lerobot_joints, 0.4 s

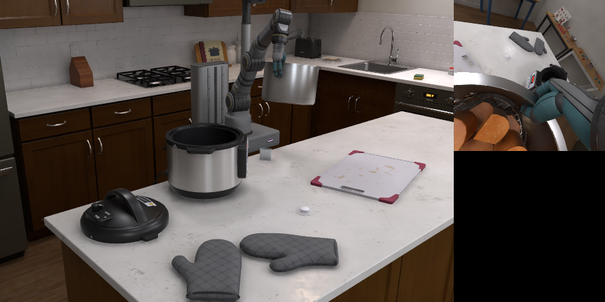R joints 16 28 0 27 -15 109 45, 474 -146 403, -7 27 -96, 38 -88 -28, 2, tips 15 37 102, 18 51 107, 3 52 109. Torso joints 587. Base. Camera 1816 -1592 753, -71 62 -33, 65 76 0
{"j1.pos": 16.2, "j2.pos": 28.2, "j3.pos": -0.3, "j4.pos": 27.2, "j5.pos": -15.2, "j6.pos": 108.8, "j7.pos": 44.7, "grip.pos": 2, "thumb_x.pos": 15.0, "thumb_y.pos": 36.6, "thumb_z.pos": 101.7, "index_x.pos": 17.9, "index_y.pos": 50.6, "index_z.pos": 106.6, "middle_x.pos": 2.5, "middle_y.pos": 51.8, "middle_z.pos": 108.6, "t1.pos": 587.3, "forward.pos": 0.0, "left.pos": 0.0, "turn_left.pos": 0.0}

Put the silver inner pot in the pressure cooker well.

{"j1.pos": 18.4, "j2.pos": 29.2, "j3.pos": 0.6, "j4.pos": 25.2, "j5.pos": -12.4, "j6.pos": 112.0, "j7.pos": 44.5, "grip.pos": 0, "thumb_x.pos": 18.0, "thumb_y.pos": 66.4, "thumb_z.pos": 82.9, "index_x.pos": 15.5, "index_y.pos": 20.3, "index_z.pos": 90.2, "middle_x.pos": 4.6, "middle_y.pos": 28.6, "middle_z.pos": 96.6, "t1.pos": 588.1, "forward.pos": 1.1, "left.pos": -41.1, "turn_left.pos": 0.0}
